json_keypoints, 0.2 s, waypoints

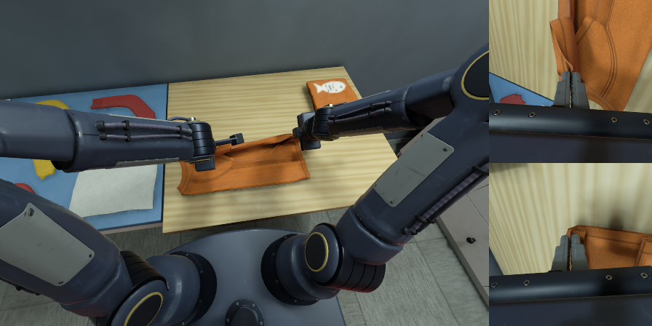R 466 -265 49, 50 0 -86, -86 0 -50, 3. L 400 49 114, 47 0 -88, -88 0 -47, 2. Base. Camera 38 -10 655, 50 -7 -87, -15 -99 0
{"right": {"points": [405.5, -264.9, 152.8, 475.7, -265.1, 54.8, 456.0, -265.2, 43.3]}, "left": {"points": [343.1, 48.1, 220.0, 390.3, 48.5, 109.1, 409.7, 48.6, 119.6]}, "base": [0.0, 0.0, 0.000]}

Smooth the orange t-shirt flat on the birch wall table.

{"right": {"points": [394.6, -263.9, 144.3, 468.8, -264.4, 49.4, 451.4, -264.4, 38.1]}, "left": {"points": [316.2, 48.5, 193.5, 370.4, 49.0, 85.9, 387.9, 49.0, 96.7]}}
